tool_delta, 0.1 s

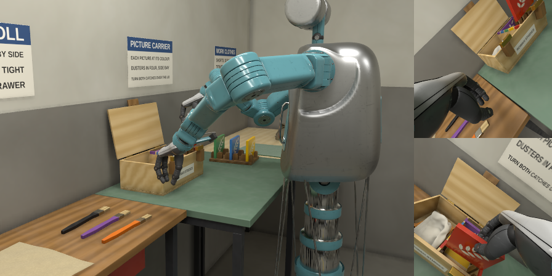R -73 244 1606, -10 99 -11, -91 -4 42, 7, tips 15 36 124, 21 58 125, 4 59 124. L -115 355 1201, -5 100 4, 79 7 -60, 16, tips 15 -31 124, 21 -63 125, 4 -63 126. Base. Camera 465, 0 18 98, 100 -1 0

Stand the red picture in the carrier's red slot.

R497497505499505503493t501513495i499490496m500497499 L500500500500500500501t500500500i500500500m500500500
